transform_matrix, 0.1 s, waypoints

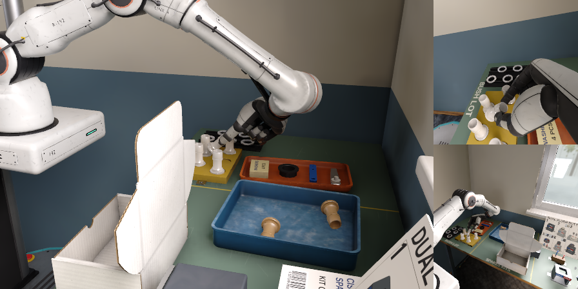R 553 194 89, -71 0 -70, 5 100 -4, 7, tips 22 45 176, 22 84 178, 9 63 89, -14 61 79, -31 59 73. Base. Camera 866 -813 478, -30 88 -36, 95 33 0
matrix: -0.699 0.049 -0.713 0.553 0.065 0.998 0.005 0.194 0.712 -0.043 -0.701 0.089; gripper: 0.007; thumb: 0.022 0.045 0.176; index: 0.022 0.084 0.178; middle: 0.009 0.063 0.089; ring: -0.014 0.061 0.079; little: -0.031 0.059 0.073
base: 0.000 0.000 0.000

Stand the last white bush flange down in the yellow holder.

matrix: -0.678 0.014 -0.735 0.549 0.008 1.000 0.012 0.192 0.735 0.002 -0.678 0.082; gripper: 0.000; thumb: 0.023 0.057 0.173; index: 0.024 0.074 0.174; middle: 0.009 0.063 0.090; ring: -0.014 0.062 0.079; little: -0.030 0.059 0.073
base: -0.001 0.000 0.000
